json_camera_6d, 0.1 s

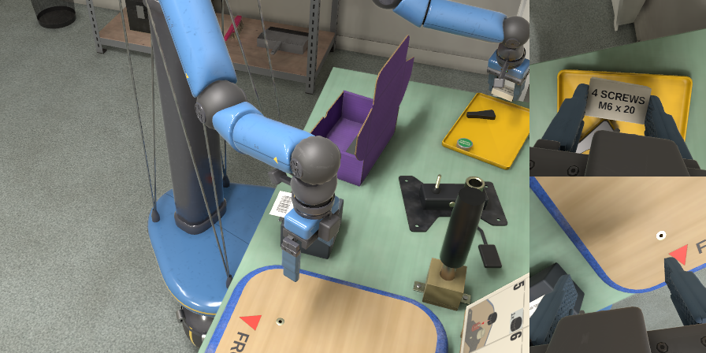R 79 139 1112, 0 73 68, -63 53 -57, 94. L 653 -235 1698, 22 51 83, 76 45 -48, 60. Base. Camera 1049, 0 -73 -68
{"right": {"position": [0.079, 0.139, 1.112], "rotation": [0.780, 0.425, -0.460, -0.626, 0.531, -0.572], "gripper": 0.094}, "left": {"position": [0.653, -0.235, 1.698], "rotation": [0.613, -0.735, 0.289, 0.759, 0.445, -0.476], "gripper": 0.060}, "base": [0.000, 0.000, 0.000]}

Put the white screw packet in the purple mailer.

{"right": {"position": [0.078, 0.139, 1.112], "rotation": [0.780, 0.424, -0.460, -0.626, 0.531, -0.572], "gripper": 0.094}, "left": {"position": [0.629, -0.248, 1.696], "rotation": [0.664, -0.696, 0.273, 0.711, 0.476, -0.517], "gripper": 0.058}, "base": [0.000, 0.000, 0.000]}
